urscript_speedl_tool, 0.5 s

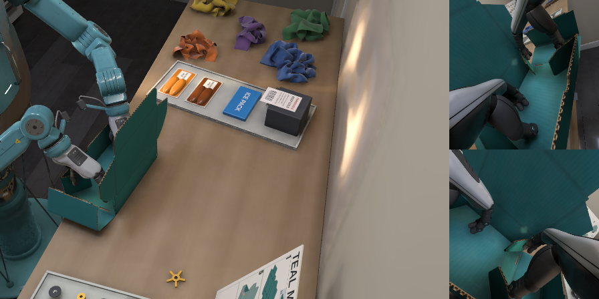R -274 965 771, 1 100 -1, 91 -1 -42, 82, tips 15 -1 125, 21 95 126, 4 96 125. L -221 1003 907, -10 99 0, -55 -6 84, 39, tips 15 -20 124, 21 -75 126, 4 -73 125. Base. Camera 1883, 5 72 69, 100 -7 0

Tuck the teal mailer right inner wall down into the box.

speedl(in_tool([0.012, -0.003, 0.001, 0.00, 0.00, 0.00]), a=5) # right
rq_move(0) # right
set_thumb([0.000, -0.014, -0.002]) # right
set_index([0.001, 0.013, -0.001]) # right
set_middle([0.000, 0.010, 0.000]) # right
speedl(in_tool([0.000, 0.000, 0.000, 0.00, 0.00, 0.00]), a=5) # left
rq_move(129) # left
set_thumb([0.000, 0.000, 0.000]) # left
set_index([0.000, 0.000, 0.000]) # left
set_middle([0.000, -0.002, 0.002]) # left
set_base([0.000, 0.000, 0.000])
